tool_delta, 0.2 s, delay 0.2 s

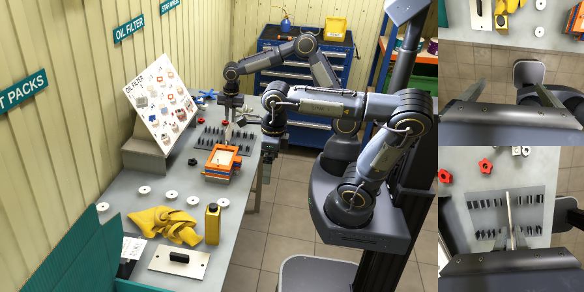R 62 795 1475, 0 100 0, 97 0 -25, 16. L 154 627 872, 0 100 0, 24 0 97, 110. Base. Camera 918, 1 54 84, 100 -2 0

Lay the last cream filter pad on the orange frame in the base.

R499500516501500500500 B500500500
